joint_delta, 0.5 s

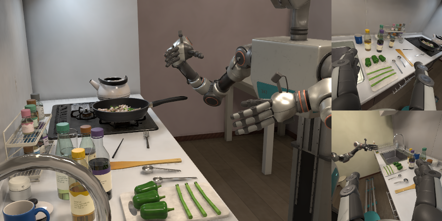R joints -8 47 45 126 -56 74 -121, 368 -330 393, 49 86 -12, 86 -50 -10, 126, tips 0 -75 145, 23 74 147, 0 74 147, -23 74 147. L joints 9 64 4 121 -80 45 -109, 522 271 318, 64 -71 -28, -71 -69 12, 126, tips 0 76 145, 23 -74 147, 0 -74 147, -23 -74 147. Torso joints 807. Base. Camera 1186 1098 621, -44 -86 -27, -89 46 -2

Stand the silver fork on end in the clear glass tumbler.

R502503496504497494504500 L494497505495506502491500 B504513512
